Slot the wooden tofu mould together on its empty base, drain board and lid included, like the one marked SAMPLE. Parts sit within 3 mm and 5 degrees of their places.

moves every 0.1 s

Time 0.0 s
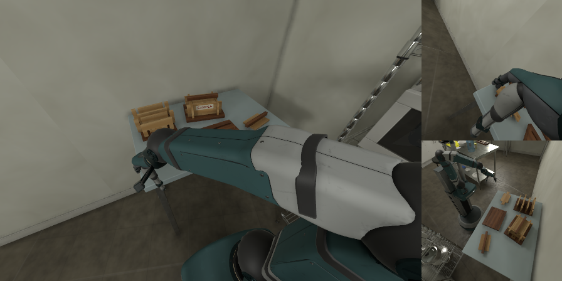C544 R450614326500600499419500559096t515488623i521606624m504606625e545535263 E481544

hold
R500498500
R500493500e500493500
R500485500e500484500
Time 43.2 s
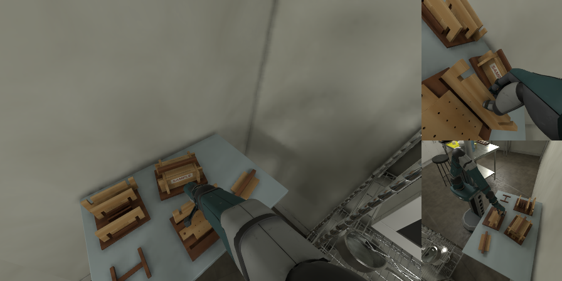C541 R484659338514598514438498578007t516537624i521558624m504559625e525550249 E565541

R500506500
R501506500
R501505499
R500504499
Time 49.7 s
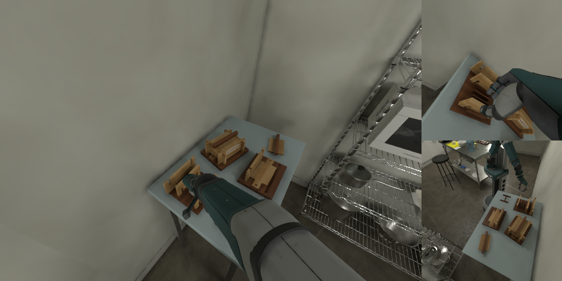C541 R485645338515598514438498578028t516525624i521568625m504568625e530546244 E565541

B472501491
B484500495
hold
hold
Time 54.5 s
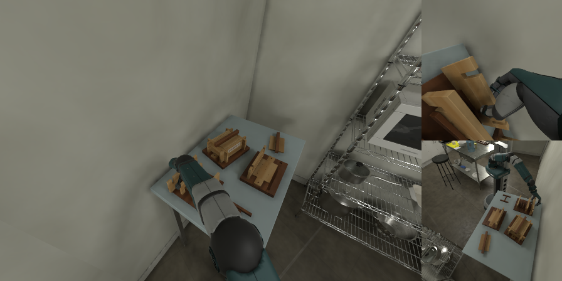C541 R463666382524590536418500557027t516526624i521568625m504568625e512587275 E565541

Rm500495500
Rt500504500i500497501m500495500
Rt500504500i500497501m500495500
Ri500496500m500495500
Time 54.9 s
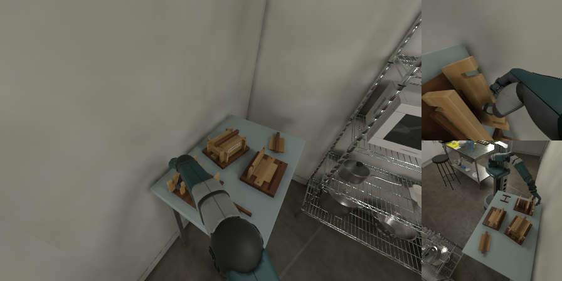C541 R463666382524590536418500557016t515532624i521564626m504561625e512587275 E565541

Rt500504500i500494500m500495500
Rt500504500i500494500m500495500
Rt500499500i500495500m500500499
Ri500494500
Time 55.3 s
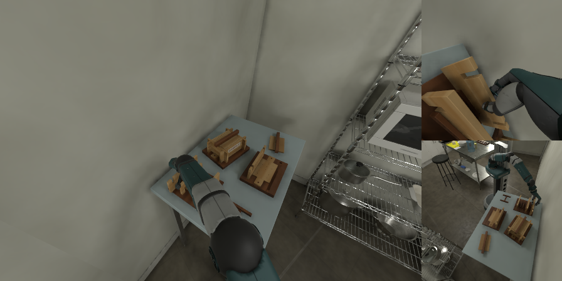C541 R463666382524590536418500557010t515533625i521558626m504557626e512587275 E565541

Rt500502499i500498499m500498499
Rt501510497i499496498m500496499
Rt502517495i499493496m500494498
Rt502520494i499489496m501493498
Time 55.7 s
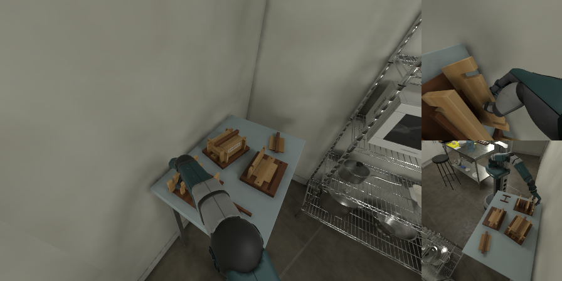C541 R463666382525590536418500557008t515533624i521557625m504557625e512587275 E565541

Rt502518494
Rm501493497
hold
hold
R500495500
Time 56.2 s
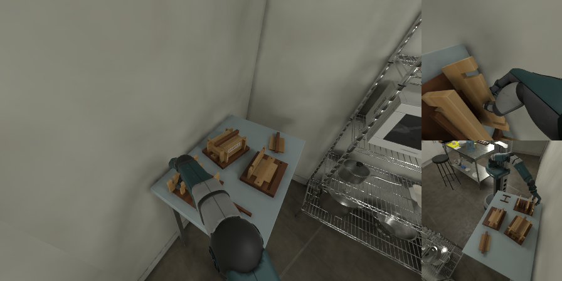C541 R463666382525590536418500557007t515535624i521556626m505556625e512587275 E565541

R500489500
R500484500
R501482500
R501479500
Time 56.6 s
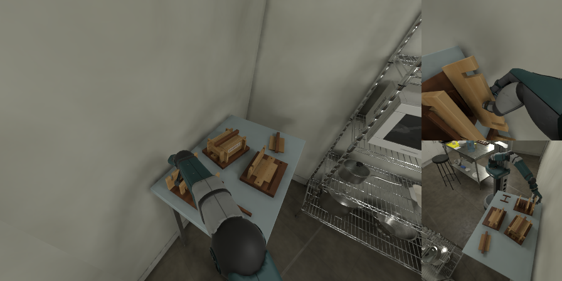C541 R463659382525590536418500557007t515535624i521556626m505556625e512584274 E565541

R500473500
R500465499
R500460499
R500461500
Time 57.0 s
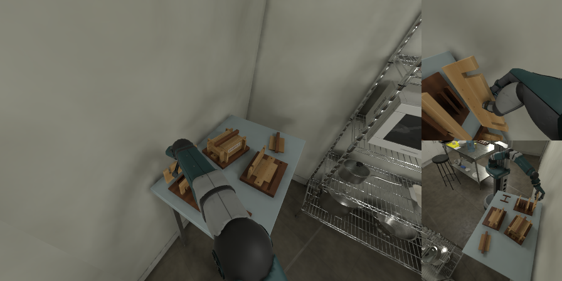C541 R463646382524590536418500557007t515535624i521556626m505556625e513579272 E565541

R501466500
R501472500
R501478500
R500484500
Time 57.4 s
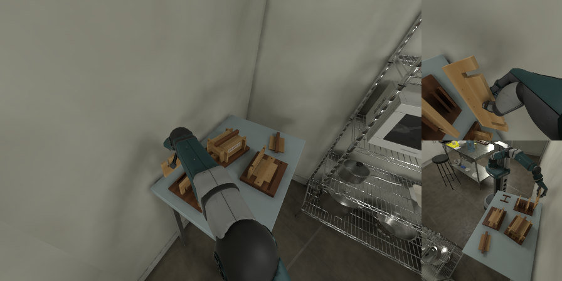C541 R463633382525590536418500557007t515535624i521556626m505556625e514577270 E565541

R500490500
R500495500
hold
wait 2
Rt501517495m500492497
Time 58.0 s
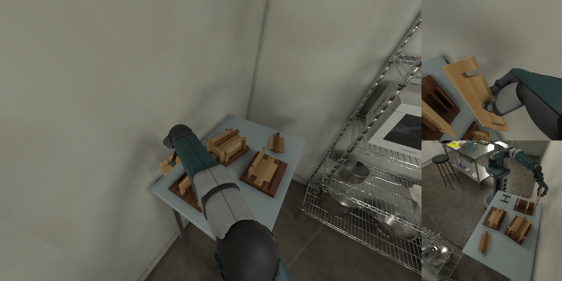C541 R463631382525590536418500557007t515535624i521556626m505556625e514576270 E565541

hold
hold
hold
hold
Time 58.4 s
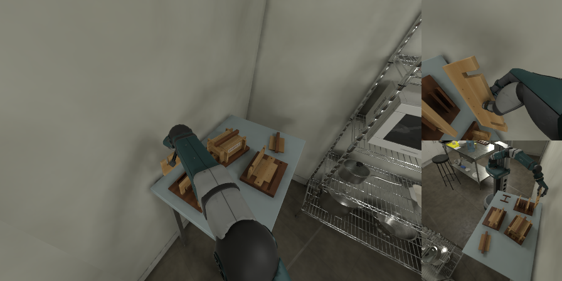C541 R463631382525590536418500557007t515535625i521556626m504556626e514577270 E565541

B504500502
B513500503
B522500505
B531500508
